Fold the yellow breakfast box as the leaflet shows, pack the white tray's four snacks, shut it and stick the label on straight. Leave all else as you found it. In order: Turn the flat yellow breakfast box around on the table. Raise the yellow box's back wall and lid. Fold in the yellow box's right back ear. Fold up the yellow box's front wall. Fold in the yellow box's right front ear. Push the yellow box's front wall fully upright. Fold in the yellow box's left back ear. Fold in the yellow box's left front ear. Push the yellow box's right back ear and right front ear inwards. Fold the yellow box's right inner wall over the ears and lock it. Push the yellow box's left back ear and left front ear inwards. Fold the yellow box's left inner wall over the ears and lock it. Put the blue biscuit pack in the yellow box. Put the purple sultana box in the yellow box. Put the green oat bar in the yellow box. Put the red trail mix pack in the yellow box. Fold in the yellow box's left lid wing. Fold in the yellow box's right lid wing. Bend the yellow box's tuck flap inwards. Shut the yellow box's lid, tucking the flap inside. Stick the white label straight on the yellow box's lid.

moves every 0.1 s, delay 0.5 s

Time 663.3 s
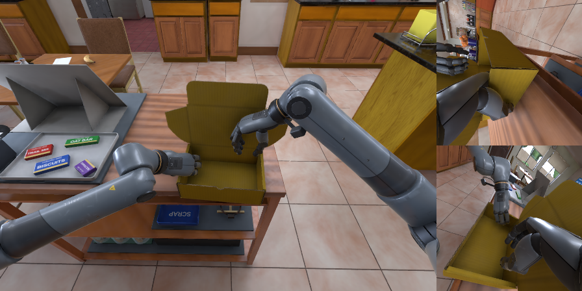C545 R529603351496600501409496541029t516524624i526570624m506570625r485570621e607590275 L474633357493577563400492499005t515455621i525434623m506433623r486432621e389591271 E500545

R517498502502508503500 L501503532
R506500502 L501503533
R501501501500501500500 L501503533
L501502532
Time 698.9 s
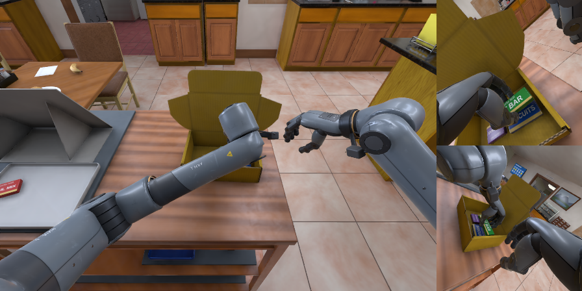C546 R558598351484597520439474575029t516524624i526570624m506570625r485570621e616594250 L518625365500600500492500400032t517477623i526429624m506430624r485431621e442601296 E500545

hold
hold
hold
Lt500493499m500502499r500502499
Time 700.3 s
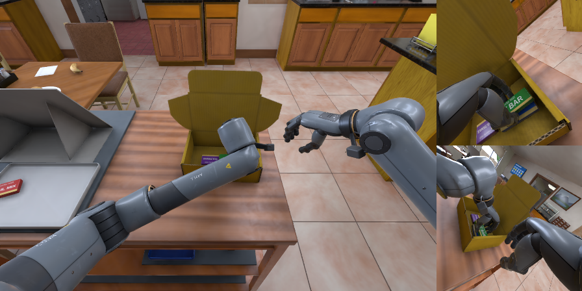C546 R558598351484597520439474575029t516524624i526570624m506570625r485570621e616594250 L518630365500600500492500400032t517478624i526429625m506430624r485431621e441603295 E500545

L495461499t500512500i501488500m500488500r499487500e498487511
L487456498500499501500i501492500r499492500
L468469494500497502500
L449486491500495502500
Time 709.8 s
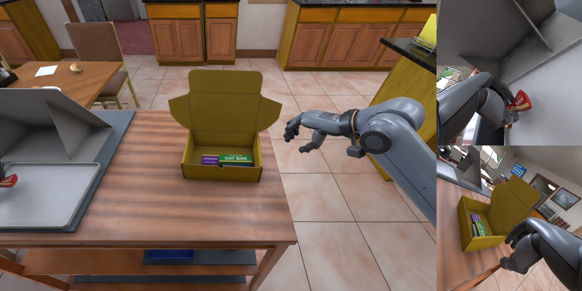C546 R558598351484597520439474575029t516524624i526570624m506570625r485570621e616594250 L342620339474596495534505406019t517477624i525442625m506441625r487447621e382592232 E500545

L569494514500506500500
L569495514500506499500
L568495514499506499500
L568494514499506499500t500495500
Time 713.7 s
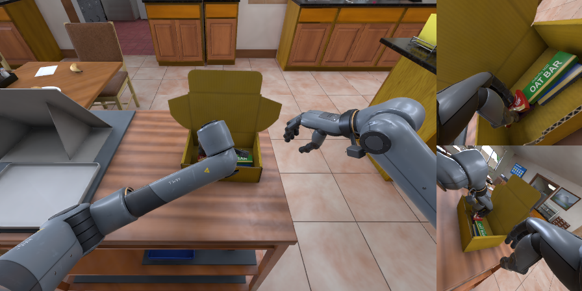C546 R558598351484597520439474575029t516524624i526570624m506570625r485570621e616594250 L493629367474596506492504400019t516477624i524442625m506442626r487450621e429602293 E500545

Li501494500r499494499
Lt500501500i500498500
L500499499
hold
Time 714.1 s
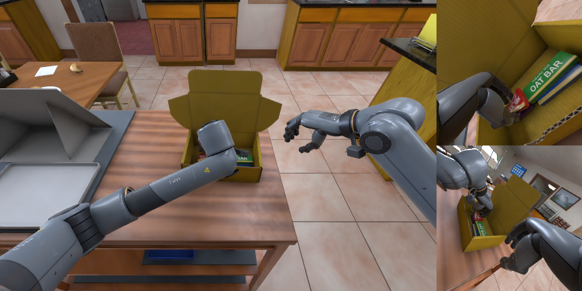C546 R558598351484597520439474575029t516524624i526570624m506570625r485570621e616594250 L493629367474596506492504400039t516483624i526427625m506429625r485428623e429602293 E500545

hold
L500499500
L500497500
L500494500
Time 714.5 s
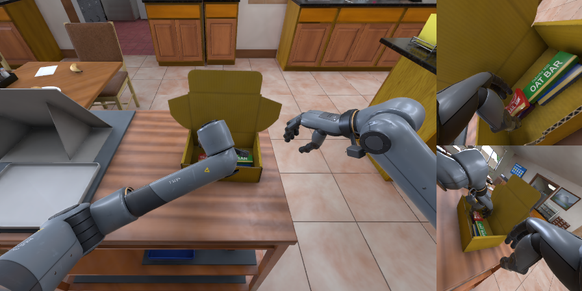C546 R558598351484597520439474575029t516524624i526570624m506570625r485570621e616594250 L493629367474596506492504400054t517489624i527418625m506418625r484419621e429602293 E500545

L500488500
L500481500
L500470499
L500462499
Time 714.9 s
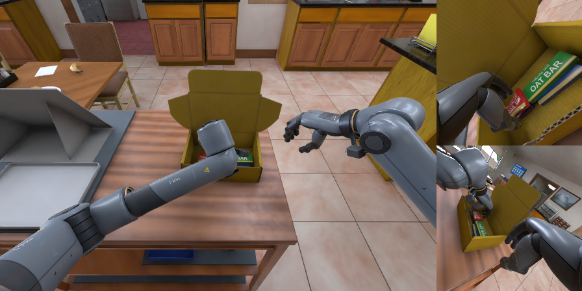C546 R558598351484597520439474575029t516524624i526570624m506570625r485570621e616594250 L493628367474596506492504400054t517488624i527418625m506418625r484418621e429602293 E500545

L500465499
L500474500e501489509
L499486500
L499495500
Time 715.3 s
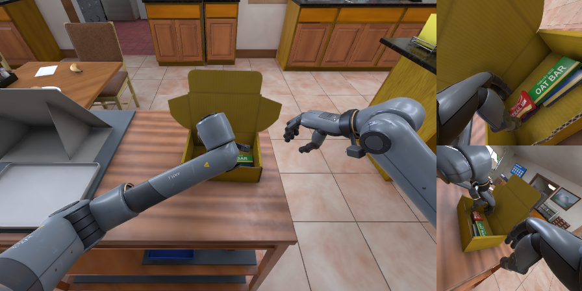C546 R558598351484597520439474575029t516524624i526570624m506570625r485570621e616594250 L493620367475597506492505400054t517488624i527418625m506418625r484418621e430600295 E500545

hold
hold
R494491504501504500500i500501501m500499500r500498500 L490497502501499492500t500494500i500505500m500505500r500505500
R487481510502508501500t501506499i500498500m500498499 L477493503501498483500
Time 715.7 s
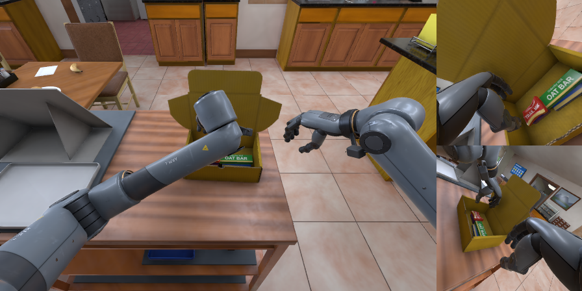C546 R558598351484597520439474575029t516524624i526570624m506570625r485570621e616594250 L493609367475596506493505400054t517488624i527418625m506418625r484418621e431596299 E500545

R479469515503512501500t501502500i500499500m500498500 L462491504501495474500m500505500r500505500
R472461519503515501500t501504499i500498499 L452488506502493467500t500496500i499505500m500505500r500505499
R471458521504516501500t501509498i500495499m500497499 L449487506503493464500t500496500i500505500m500505500
R471457522504517502500t500498501i500499501m500500499 L449488506503493463500t499500500i500501500m500501500r500503500
R472458522504517502500t499496501i500500501m500501500 L451489506502493464500t500496499i500503499m500502499
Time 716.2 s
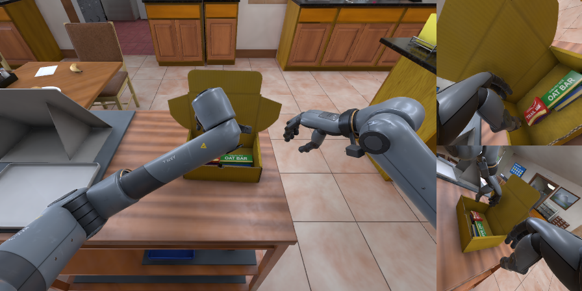C546 R557597352484596521441474576029t516524624i526570624m506570625r485570621e615594251 L492608367479597507493505400052t517488624i527419625m506419625r484419621e429597297 E500545

R472458522504517502500 L452488506502493464500t500499500i500501500m500501500
R472458522504517502500 L454489507503493465500t500496500i500504500m500502500
R470459522504517501500 L458490511503493467500t501492499i500505500m500503500
R467466521504514501500 L475493523502495476500t500499500i500499500m500499500
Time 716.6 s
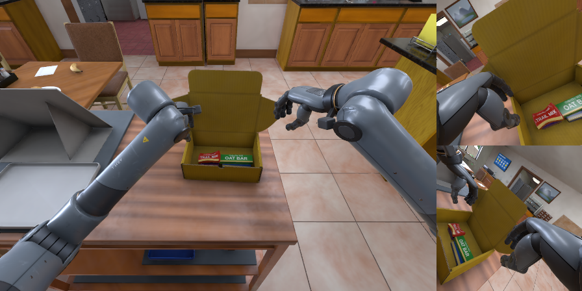C546 R547582360487595528458469585022t517529623i525568624m506568625r486568621e612591266 L476603370523597509505508400039t517482624i526426625m506426625r485426621e417606283 E500545

R462475519503511501500 L495496534500497487500t500502500i500498500m500499500
R457490517502506501500 L514498534500499495500
R452502516 L525499526
R454510513 L528499513
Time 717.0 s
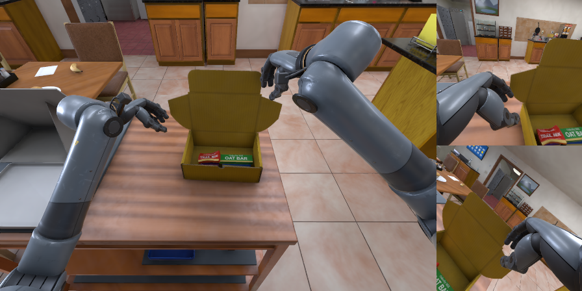C546 R535563370493593536482463591026t517526624i525568625m506568624r486568621e602583287 L457597373568572516518504402035t517479624i526428625m506427625r485427621e415615268 E500545

R461513511501500500500 L527499503
R477519509 L519500498
R491525508 L509500499
R500523506 L503500500
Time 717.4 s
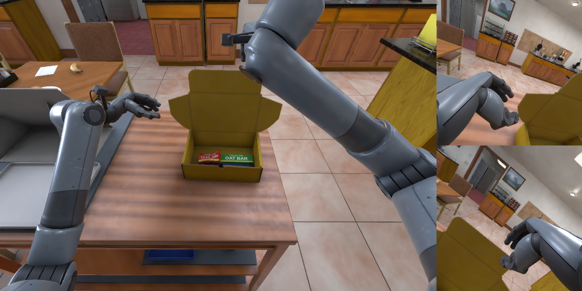C546 R517553379498592540498460592026t517525624i525568625m506568625r486568621e582572304 L455594386583552520523500403034t517478623i526428625m506427625r485427621e421614275 E500545

R501517504
R501508502
R500503500
L500500499
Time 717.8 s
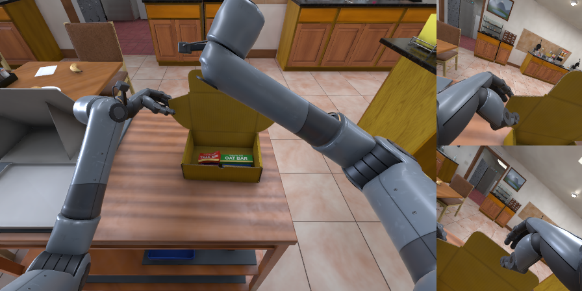C546 R503560385498591541498459591026t517525624i525568625m506568625r486568621e574574307 L464594388582553520523501403035t517479623i526428625m506427625r485427621e424614276 E500545

hold
hold
hold
R500499499
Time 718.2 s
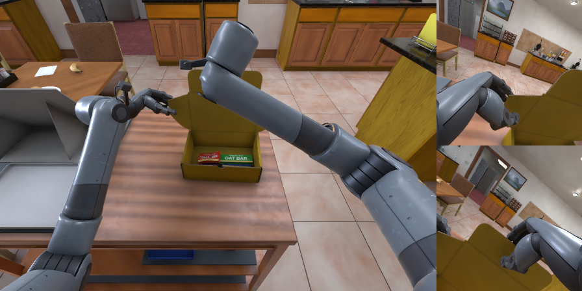C546 R503566386498591541498459591026t517525624i525568625m506568625r486568621e574576306 L464594388582553520524501403035t517479623i526428625m506427625r485427621e424614276 E500545

R501499498
hold
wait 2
Rt500503500i500497500m500498500r500498500
Rt500505500i499494500m500495500r500495500
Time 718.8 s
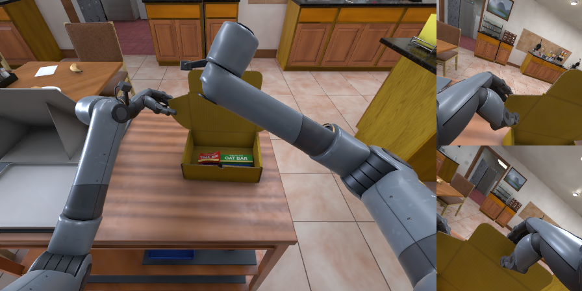C546 R503566386498591541498459591026t517525624i525568625m506568625r486568621e575577306 L464594388582553520524501403035t517479623i526428625m506427625r485427621e424614276 E500545

Rt500505500
Rt500505500i499494500m500495500r500495500
Rt500504500i499494500m500495500r500495500
Rt500504500i499494500m500495500r500495500
Rt500504500i499493500m500495500r500495500
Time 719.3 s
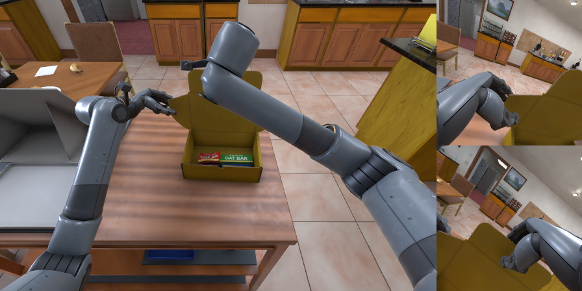C546 R503566386498591541498459591026t517526624i525567625m506568625r486568621e575577306 L464594388582553520524500403035t517479623i526428625m506427625r485427621e424614276 E500545

Rt500505500i499493499m500495500r500495500
Rt500505500m500495500r500495500
Rt501500500i500498499m500495500r500495500
Rt501505499i500496499m500499500r501494500
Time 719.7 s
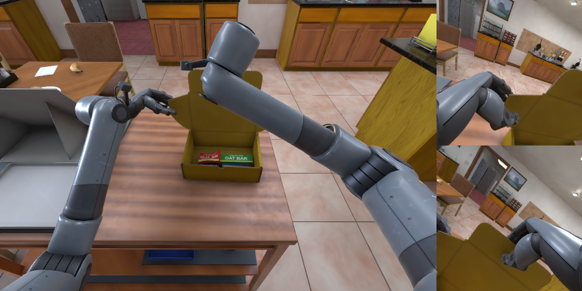C546 R503566386498591541498459591013t517532624i525560625m506562625r486562621e575577306 L464594388582553520524501403035t517479623i526428625m506427625r485427621e424614276 E500545

Rt502517494i499489496m500497498r501494500
Rt503529487i499483492m500494496
Rt504533483i498480490m500493495r500494497
Rt504532484r501493497
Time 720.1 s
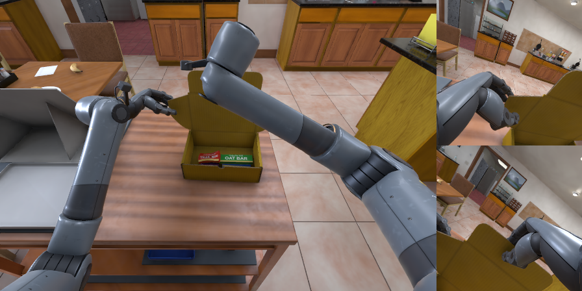C546 R503566386498591541498459591003t517535624i524554625m506556625r487556621e575577306 L464594388582553520524501403035t517479623i526428625m506427625r485427621e424614276 E500545

Ri498480491m500494497
hold
hold
hold
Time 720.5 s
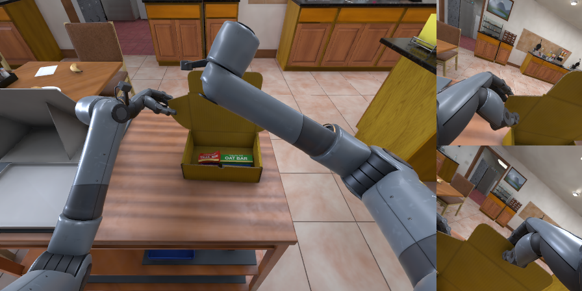C546 R503566386498591541498459591000t517538623i524553625m506552623r487551622e575577306 L464594388582553520524501403035t517479623i526428625m506427625r485427621e424614276 E500545

hold
hold
R500500500 L500500497
R500501500 L499500490500499499500
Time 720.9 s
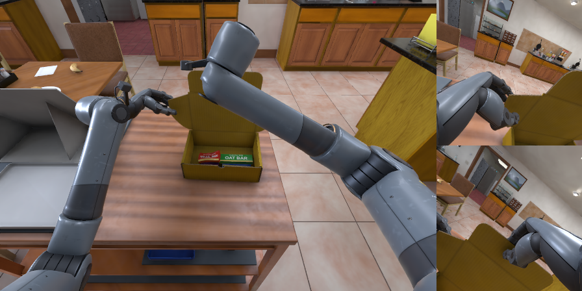C546 R503566386498591541498459591000t516538623i524553625m506552623r487550622e575577306 L464594388582553520524501403035t517479623i526428625m506427625r485427621e424614276 E500545

R500502499 L499500482500497499500
R500503499 L502501475500493498500
Rt505531485i498480490r501493496 L507502471501490497500m500501500
L514502471501488496500
L520502474501487495500e520516467
L527502480502487495500m500502499e513511473
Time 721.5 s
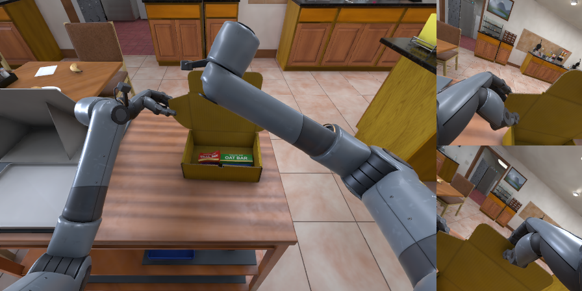C546 R503566386498591541498459591000t516538623i524553625m506552623r487550622e575577306 L464594386583553521524500403035t517479623i526428625m506427625r485427621e424615274 E500545

L531502486502488496500i500503499e509507480
L534501493502490496500i500504499e509503490
L535501500503491496500e508501499
L534501508503493496500i500504500m500499501e506500508
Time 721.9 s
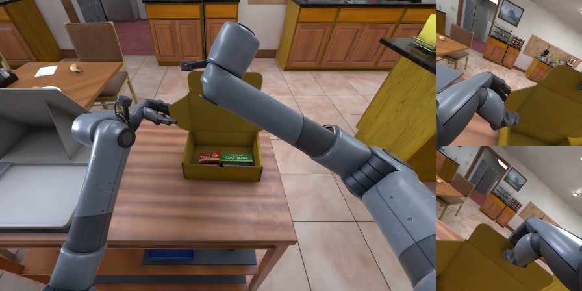C546 R503566386498591541498459591000t516538623i524552625m506552623r487550621e575577306 L467595375581549533537500407037t517479623i526426625m506426625r485427621e429622262 E500545

L532501514503494496500e504497516
L527501520502495497500e500494523
L521500523502496497500e496491527
L513500521e494492523
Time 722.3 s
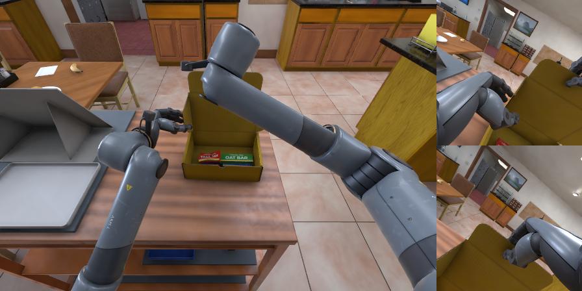C545 R503566386498591541498459591000t516538623i524552625m506552623r487550621e575577306 L478595369576542549554500416036t517479623i526426624m506428624r485427621e434626253 E500545

L506500513i500499500e494494515
L498500498500501501500i500497501
L491500484499503502500i500495501e491503487
L481500475498505503500i500495501e481503479
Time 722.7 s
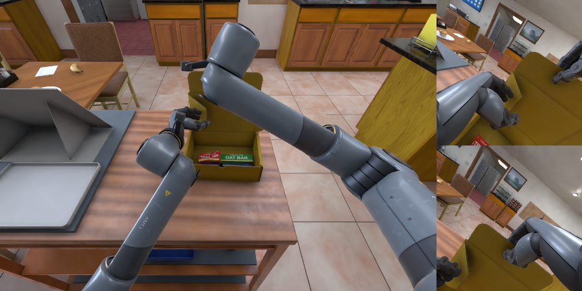C545 R503566386498591541498459591000t516538623i524552625m506552623r487550621e575577306 L491595374573536558562500422034t517479623i526430624m506427625r485427621e436624259 E500545

L471500473497506504500i500496500e466498478
L461500480497508504500i500497500e453491483
Re502498500 L456500489497510505500e448483487
L461500494497510504500i500501500
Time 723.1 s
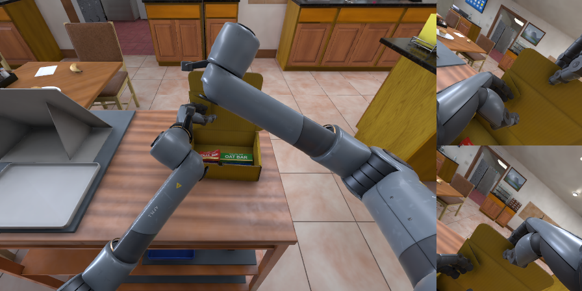C546 R503566386498591541498459591000t516539623i524553625m506552623r487550621e575577306 L493595377573535559563500422034t517479623i526431624m506427625r485427621e432623263 E500545

L471499496498508503500i500501500
L485499498499505502500
L495499499
hold
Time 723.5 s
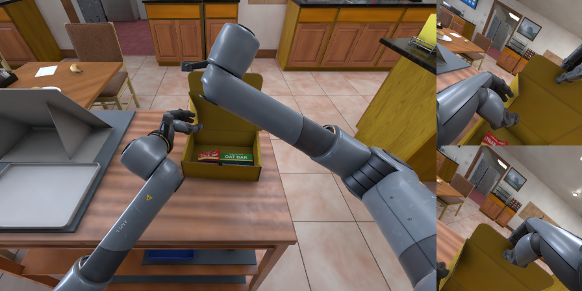C545 R503566386498591541498459591000t516538623i524553625m506552623r487550621e575577306 L482595368576540552556500417036t517479623i526427625m506427625r485427621e420621257 E500545

hold
hold
hold
L500501501
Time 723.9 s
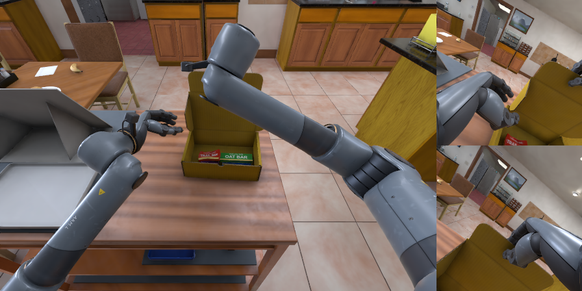C546 R503566386498591541498459591000t516538623i524552625m506552623r487550621e576576306 L470595366579545541546500411036t517479623i526427625m506427625r485427621e405615254 E500545

hold
Rt505530486i498479490m500495498
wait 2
Le507505500
Le520513498
L501501500e531518497
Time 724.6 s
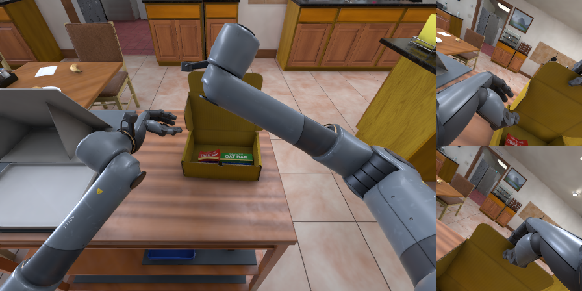C546 R503566386498591541498459591000t517538623i524552625m506552623r487550621e576576306 L470595366579545541546500411036t517479623i526427625m506427625r485427621e405614253 E500545

Le535518497
Le537516498
Le539514499
Le540511499
Le540508500
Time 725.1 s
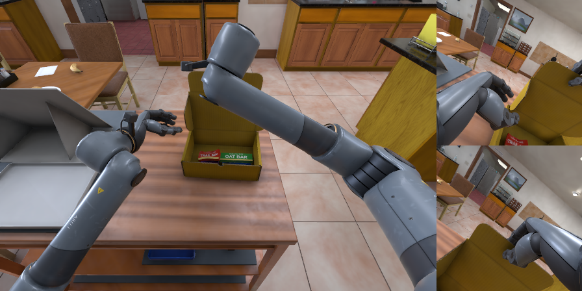C546 R503566386498591541498459591000t517538623i524552625m506552623r487550621e576576306 L470595366579545541546500411036t517479623i526427625m506427625r485427621e409617253 E500545

L501501500e529505500
Le512502500
hold
hold
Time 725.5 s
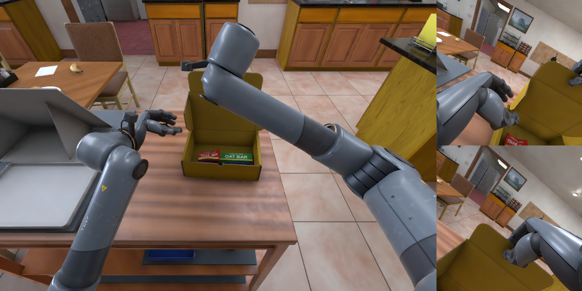C546 R503566386498591541498459591000t517538623i524552625m506552623r487550621e576576306 L470595366579545541546500411036t517479623i526427625m506427625r485427621e429625252 E500545

hold
R500502500t503520492i499486494m500497499r500495498 L498495501500501503500t500496500i500504500m500505500r500504500
R500501500t501505499i500497499m500499500r500499499 L496489502500502506500t500498500i500502500m500502500r500505500e482495511
R500500500t500499500i500501500m500501500r500501500 L493483503501502510500t500492499i500504499m500503499e476492518
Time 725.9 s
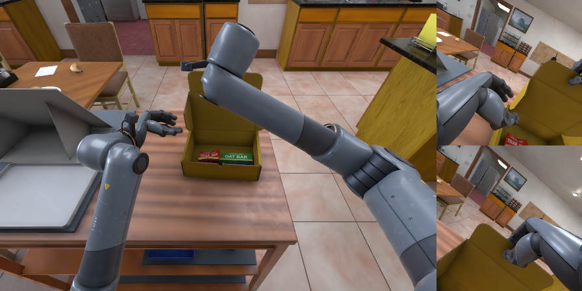C546 R503566386498591541498459591000t517538623i524552625m506552623r487550621e575576306 L470595366579545542546500411036t517479623i526427625m506427625r485427621e436626251 E500545

R500498500t500499500i500501500m500502500r500502500 L492479503502503513500t500498500i500502500m500502500
R500489498t500499500i500502500m500502500r500502500 L492476503502504514500t500496499i500503499m500503499
R501480495500500501500t500498500i500502500m500503500r500502500 L492476503502503515500t500501500i500500501m500501500
R511478492499501503500t500494499i501512500m500507500r499507499 L491476503502503515500t500497500i500501500m500501500
R524482492499501506500t500489500i502517500m500513501r499512500 L492476502502504515500t501492499i500503500m500502500
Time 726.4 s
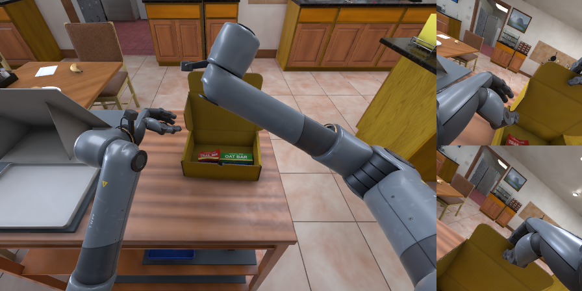C546 R503566386498591541498459591000t517537624i524553625m506552624r487550621e576576306 L469592366577550540545503411030t517477623i526430625m506430625r485431621e430624256 E500545

R539489492498502510500t500486500i502517499m500516501r499516500 L494476503502504515500t500501501i500501500m500500501
R551497493497502513500t500490500i501509499e534516480 L498476504502504516500m500499500
R556500494497503515500r499510500e536518475 L509474507502505521500i500498500
R555500493497503515500 L522472511503506527500i500499500
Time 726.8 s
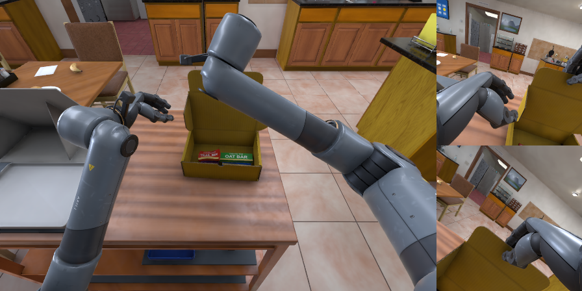C546 R504561384497591541499459591004t517535624i524556625m506555624r487553621e576574306 L465583368566564539538516409025t517473623i525432624m506432624r486432621e422618266 E500545

R554500493497503515500m500501500 L532470514504507532500
R553503494497503515500 L539470515504508534500e500446549
R548514498496503518500 L541471515504508534500e506443545
R541526501495504521500 L542474514504508532500
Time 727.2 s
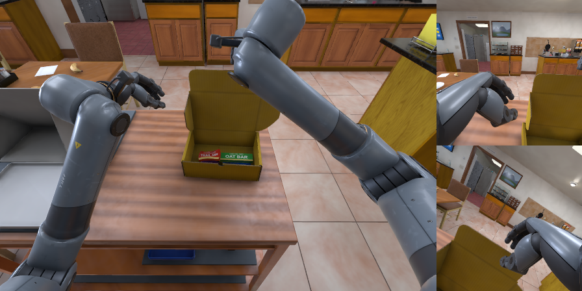C546 R521557381483591538507462592034t517522623i526573625m506571625r485569621e589580298 L462573370551577537528526408024t517473624i525433625m506432625r486432621e416609279 E500545

R534537504495504523500 L546484511503506523500
R531543506495505525500 L550494509502504513500
R530546507495505526500 L551502508501502505500
R526545506495505525500 L550505506
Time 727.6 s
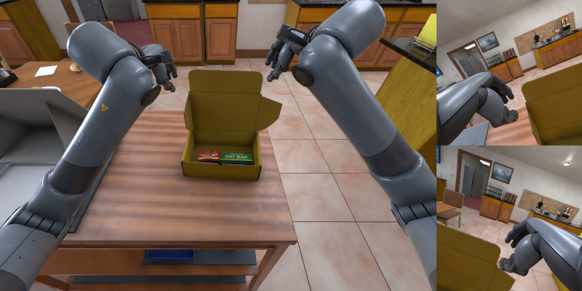C546 R541557378467587536518468593035t517521623i526573624m506572625r485573621e597587289 L473563375520590538505538408026t517474624i525432625m506432625r486432621e415593295 E500545

R513537505496504519500 L540505504
R498529504497503513500 L526504502
R482519503498501507500 L511502501
R472513501 L502500500
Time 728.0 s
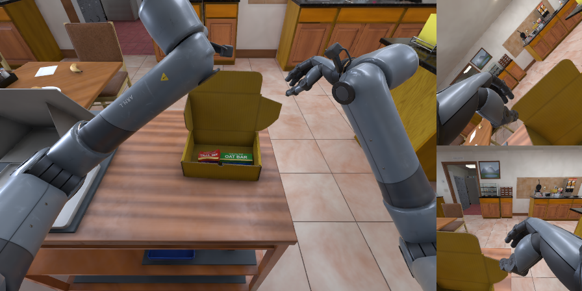C546 R556571379441573534532483593035t517521623i526573624m506573625r485573621e598601274 L491556380491590542483540410026t517474624i525432625m506432625r486432621e426575308 E500545

R474508501
R481506500
R490503500
hold
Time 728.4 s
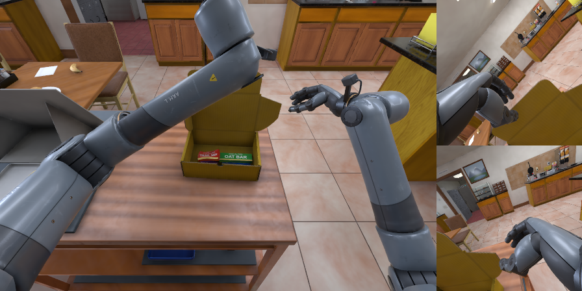C546 R561587381423554534540499592035t517521623i526573624m506573625r485573621e592611265 L508558382490590542483540410026t517474624i525432625m506432625r486432621e438572312 E500545

hold
hold
hold
hold
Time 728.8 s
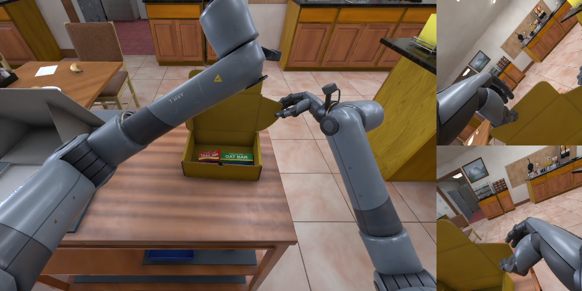C546 R551591382422553533540501592035t517521623i526573624m506573625r485573621e588614265 L509558382490590542483540410026t517474624i525432625m506432625r486432621e439572312 E500545

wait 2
L499500500
L498501501
L497506502
L497512504
L498518505e494507497
L499521506500499500500e494507497
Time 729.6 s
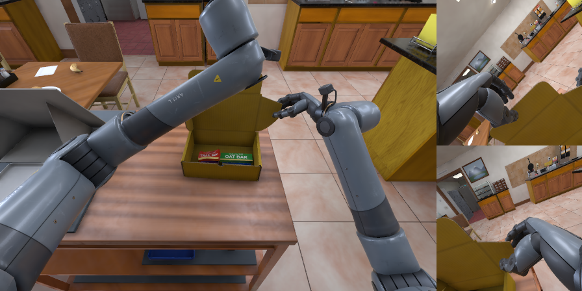C546 R551591382422553533540501592035t517521623i526573624m506573625r485573621e587614265 L509558382490590542483540410026t517474624i525432625m506432625r486432621e439572312 E500545

L500518505
L501512503
L501506501
hold
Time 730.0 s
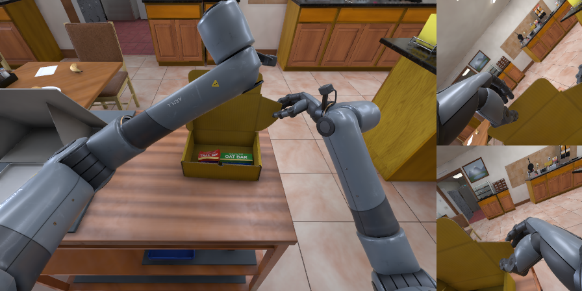C546 R551591382422553533540501592035t517521623i526573624m506573625r485573621e587614265 L508561384490590542482540410026t517474624i525432625m506432625r486432621e438574311 E500545

hold
Lt500496500i500502500m500503500r500503500
Lt500494500i500504500m500505500r500506500
Lt500494500i500504500
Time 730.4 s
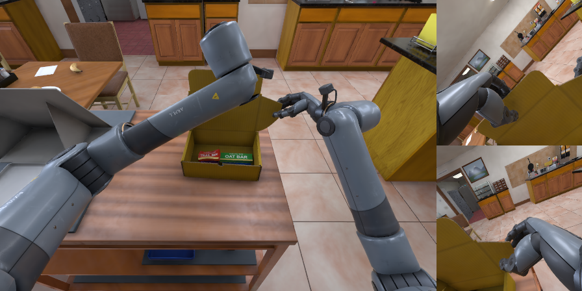C546 R551591382422553533540501592035t517521623i526573624m506573625r485573621e587614265 L508568385490590542483540410026t517474624i525432625m506432625r486432621e437576310 E500545

Lt500494500i500504500m500505500r501506500
Lt500495500i500505500m500505500r501506500
Lt500495500m500505500r501506500
Lt500495500i500505500m500505500r501506500
Lt500495500i500505500m500505500r501506499
